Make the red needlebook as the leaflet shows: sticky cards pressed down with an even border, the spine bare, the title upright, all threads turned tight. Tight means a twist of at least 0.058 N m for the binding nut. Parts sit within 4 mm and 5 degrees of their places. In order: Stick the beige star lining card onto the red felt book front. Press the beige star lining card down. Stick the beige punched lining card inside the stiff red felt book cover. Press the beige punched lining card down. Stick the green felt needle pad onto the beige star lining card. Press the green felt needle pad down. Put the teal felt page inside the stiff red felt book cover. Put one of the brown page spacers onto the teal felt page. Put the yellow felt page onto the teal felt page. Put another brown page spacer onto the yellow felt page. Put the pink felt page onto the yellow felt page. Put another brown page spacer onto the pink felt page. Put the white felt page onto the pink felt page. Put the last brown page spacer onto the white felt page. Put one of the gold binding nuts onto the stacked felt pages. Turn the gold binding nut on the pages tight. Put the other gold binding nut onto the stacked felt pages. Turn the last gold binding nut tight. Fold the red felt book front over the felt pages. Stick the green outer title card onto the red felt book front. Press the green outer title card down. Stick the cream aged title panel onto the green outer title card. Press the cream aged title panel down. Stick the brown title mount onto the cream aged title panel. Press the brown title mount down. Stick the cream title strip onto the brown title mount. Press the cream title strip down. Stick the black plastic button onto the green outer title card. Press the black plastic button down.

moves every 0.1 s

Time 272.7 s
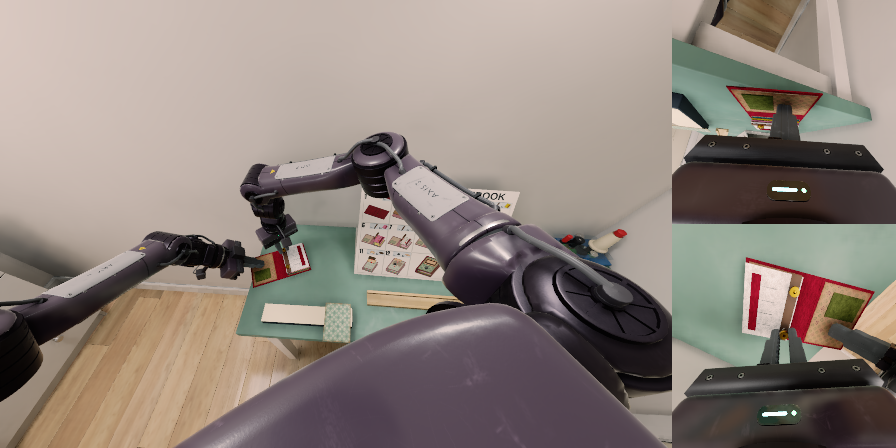C552 R459659354500600500420500440012e524559334 L442665343564574522468500595000e399570262 E471552

R501503500
hold
hold
hold
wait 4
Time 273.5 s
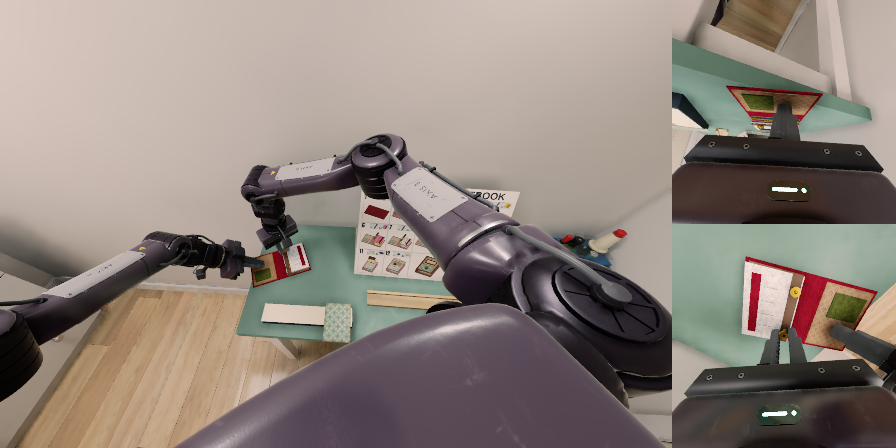C552 R459660354500600500420500440012e524559334 L442665343564574522468500595000e399570262 E471552

R500500499500500501500
hold
R500501499
R501502499
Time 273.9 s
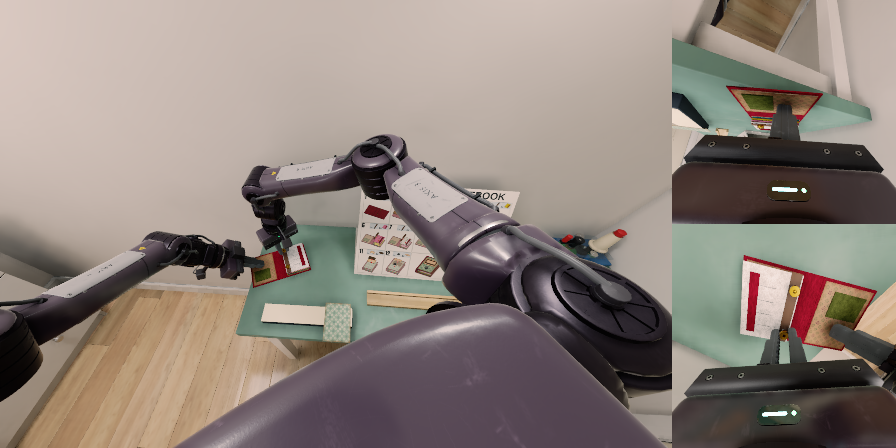C552 R459660354500600500420499440012e524560334 L442665343564574522468500595000e399570262 E471552

R501502499
R501501500
R501501499
R501502499
